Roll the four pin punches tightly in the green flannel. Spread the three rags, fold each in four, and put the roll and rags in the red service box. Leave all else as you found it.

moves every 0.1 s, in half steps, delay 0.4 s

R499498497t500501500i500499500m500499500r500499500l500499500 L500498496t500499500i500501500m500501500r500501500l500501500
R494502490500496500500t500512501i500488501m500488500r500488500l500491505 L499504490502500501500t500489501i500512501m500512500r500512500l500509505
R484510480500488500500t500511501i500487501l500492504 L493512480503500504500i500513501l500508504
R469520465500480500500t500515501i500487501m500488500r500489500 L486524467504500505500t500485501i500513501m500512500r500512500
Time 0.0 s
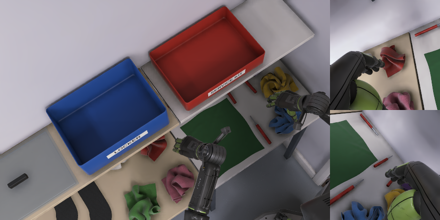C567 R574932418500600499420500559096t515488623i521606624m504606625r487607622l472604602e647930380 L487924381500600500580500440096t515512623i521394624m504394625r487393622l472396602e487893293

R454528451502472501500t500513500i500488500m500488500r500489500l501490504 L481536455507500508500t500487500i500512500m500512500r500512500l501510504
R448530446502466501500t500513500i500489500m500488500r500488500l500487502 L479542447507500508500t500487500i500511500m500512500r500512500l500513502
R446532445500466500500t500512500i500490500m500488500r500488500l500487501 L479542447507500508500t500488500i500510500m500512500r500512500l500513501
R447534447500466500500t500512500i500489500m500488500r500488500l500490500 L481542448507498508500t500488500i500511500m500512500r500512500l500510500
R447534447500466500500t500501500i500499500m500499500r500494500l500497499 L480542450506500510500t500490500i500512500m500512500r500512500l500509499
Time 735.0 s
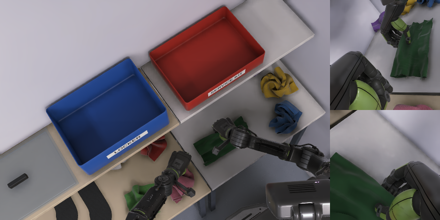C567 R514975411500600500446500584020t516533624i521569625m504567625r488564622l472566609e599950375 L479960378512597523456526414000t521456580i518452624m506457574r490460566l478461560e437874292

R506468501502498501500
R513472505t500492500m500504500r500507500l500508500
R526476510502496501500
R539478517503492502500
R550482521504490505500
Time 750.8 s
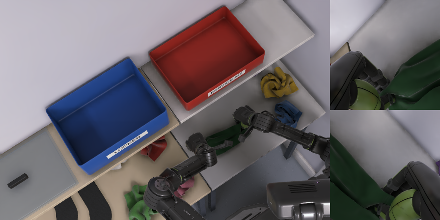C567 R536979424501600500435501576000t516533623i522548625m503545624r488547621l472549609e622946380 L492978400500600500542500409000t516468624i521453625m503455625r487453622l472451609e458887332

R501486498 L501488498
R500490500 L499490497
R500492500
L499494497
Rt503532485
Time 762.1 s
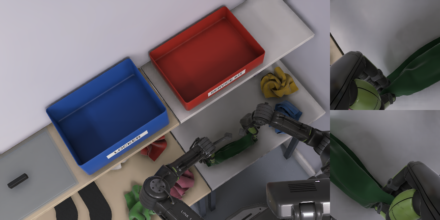C567 R547969407524590463440544567000t516534623i522549625m503544624r488547621l472549609e616942387 L503968384524589463537456418000t516467623i521452625m503455625r487453622l472451609e455878330

R501498503489500491500e489482519 L498498499488500493500
R500498500492500493500 L499498497491500495500
hold
R500496496498500499500
hold
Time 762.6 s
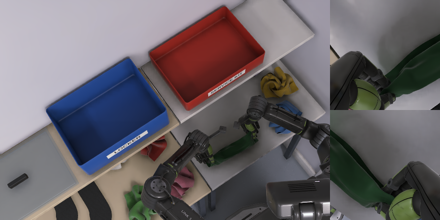C567 R547969408533580449446560559000t516535623i522549625m503544624r488547621l472549609e612938392 L503968384533579449531440426000t516467623i521451625m503455625r487453622l472451609e456882331

R501496498
hold
hold
R501498498497500498500e501490510 L501496498497500496500
R501498498493500496500e498484515 L499496497494500494500
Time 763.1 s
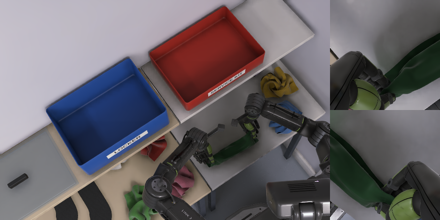C567 R547969407535576446448564556000t516535623i522549625m503544624r488547621l472549609e611936394 L503968384535577446530436429000t516467623i521451625m503455625r487453622l472451609e457883332

R500498500490500494500e491484516 L498498499490500494500
R500498500486500492500 L498500499486500492500
R501498498484500491500e482484515 L499500497485500489500
R499498497485500489500 L499498497485500489500
R501498498487500490500e482484515 L500498496485500489500
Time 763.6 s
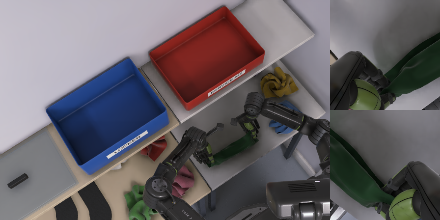C567 R547969407537574443449567554000t516535623i522549625m503544624r488547621l472549609e611935395 L503968384537574444528434431000t516467623i521451625m503455625r487453622l472451609e457884332

R499498497486498492500 L500498496487500490500
R501498498486500492500e482484513 L499498497486500492500
R501498498485500489500 L499498497484500491500
R503500499485500489500e480484512 L499500497485500489500
R500500496484500491500 L499500497485500489500
